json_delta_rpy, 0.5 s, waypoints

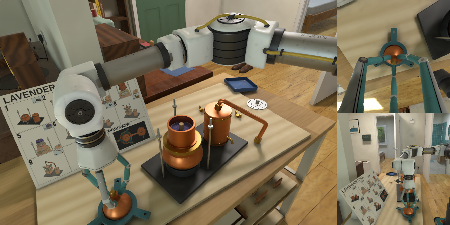R 501 241 842, 0 0 -100, -86 -50 0, 21, tips 0 -16 200, 16 9 200, -15 9 200. Base. Camera 145 322 1329, 63 -51 -58, -66 -75 -7

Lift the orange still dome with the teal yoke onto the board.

{"arm": {"position": {"x": 0.0, "y": 0.0, "z": 80.0}, "rotation": {"roll": 0.3, "pitch": 0.0, "yaw": -0.6}, "grip": 0.29, "thumb": {"thumb_x": 0.0, "thumb_y": -17.4, "thumb_z": -0.8}, "index": {"index_x": 14.0, "index_y": 8.4, "index_z": -0.8}, "middle": {"middle_x": -13.6, "middle_y": 7.7, "middle_z": -1.2}}, "base": {"forward": -0.1, "left": 0.4, "turn_left": 0.0}}
